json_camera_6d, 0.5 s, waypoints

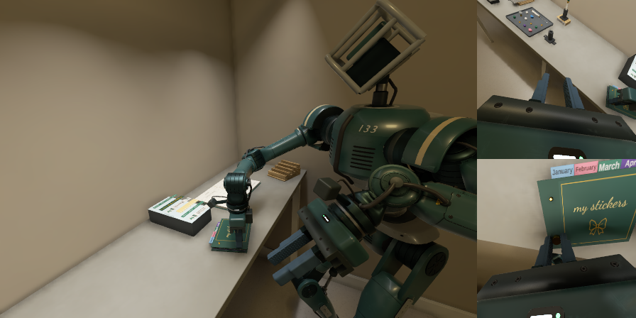R 3 269 709, 4 95 32, 4 -32 95, 17. L 66 174 351, -77 62 14, -9 -32 94, 30. Base. Camera 510, -5 -95 -31
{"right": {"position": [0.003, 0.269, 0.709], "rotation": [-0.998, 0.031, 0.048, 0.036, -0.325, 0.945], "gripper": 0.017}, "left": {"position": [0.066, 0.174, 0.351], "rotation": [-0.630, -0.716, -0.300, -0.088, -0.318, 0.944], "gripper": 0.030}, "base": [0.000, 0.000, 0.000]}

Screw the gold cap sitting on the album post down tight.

{"right": {"position": [0.003, 0.271, 0.710], "rotation": [-0.985, -0.012, 0.174, 0.168, -0.326, 0.930], "gripper": 0.000}, "left": {"position": [0.066, 0.174, 0.351], "rotation": [-0.630, -0.716, -0.300, -0.088, -0.318, 0.944], "gripper": 0.030}, "base": [0.000, 0.000, 0.000]}
